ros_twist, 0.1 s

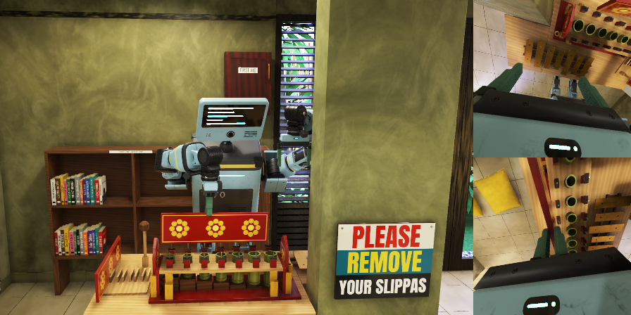R 623 -87 1090, -1 -3 -100, -100 -8 1, 11. L 430 266 1234, 0 0 -100, 0 -100 0, 110. Base. Camera 2088 -91 1538, -98 7 -17, 7 100 1

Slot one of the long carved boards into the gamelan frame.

right_twist: {linear: {x: 0.019, y: 0.044, z: -0.206}, angular: {x: 0.02, y: 0.05, z: -0.14}}
right_gripper: {position: 0.000}
left_twist: {linear: {x: 0.000, y: 0.000, z: 0.000}, angular: {x: 0.00, y: 0.00, z: 0.00}}
left_gripper: {position: 0.110}
cmd_vel: {linear: {x: 0.000, y: 0.000}, angular: {z: 0.00}}
